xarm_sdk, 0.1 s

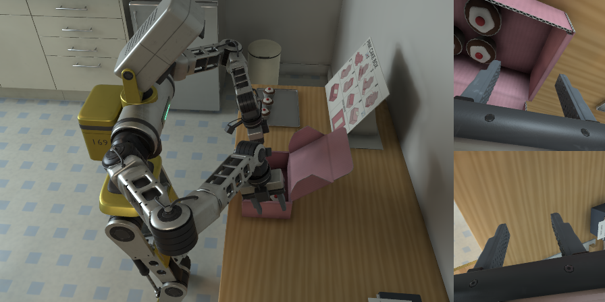R 425 -204 233, 31 1 -95, 95 1 31, 57. L 393 155 119, 26 0 -96, -10 99 -3, 74. Base. Camera 377 -956 1140, -7 73 -68, 100 9 -1
right.set_servo_cartesian([425.2, -203.6, 232.8, 162.2, -0.1, 90.8])
right.set_gripper_position(437)
left.set_servo_cartesian([393.4, 154.5, 119.3, -178.5, 15.2, -173.6])
left.set_gripper_position(574)
base.move(0.0, 0.0, 0.0)

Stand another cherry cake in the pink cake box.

right.set_servo_cartesian([425.3, -203.7, 232.8, 162.2, -0.1, 90.8])
left.set_servo_cartesian([393.5, 204.7, 117.9, -178.0, 11.3, -170.5])
